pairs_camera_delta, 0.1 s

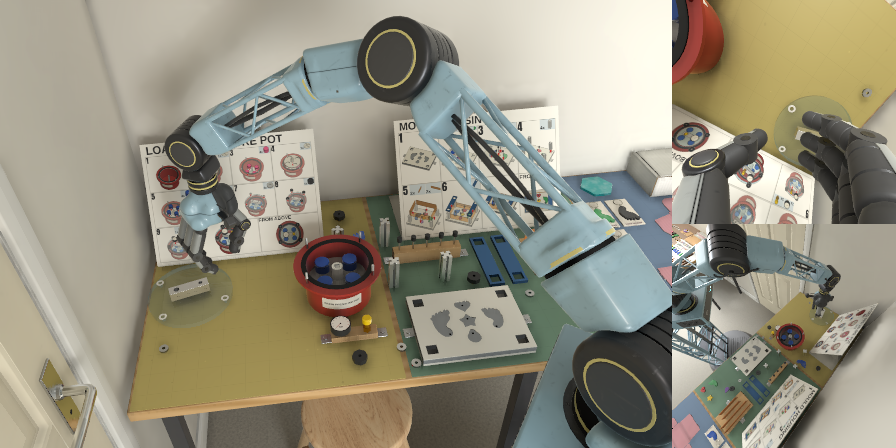R -255 60 1257, 5 77 64, -81 40 -42, 44, tips 0 -34 176, 30 32 178, 0 32 178, -30 32 178. Camera 974, -4 -77 -64

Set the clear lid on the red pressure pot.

position x=-28 y=+5 z=+5 rotation rx=-1.0 ry=-17.7 rz=-14.6 grip=+1 thumb thumb_x=+0 thumb_y=+1 thumb_z=+0 index index_x=+0 index_y=+0 index_z=+0 middle middle_x=+0 middle_y=+0 middle_z=+0 ring ring_x=+0 ring_y=+0 ring_z=+0
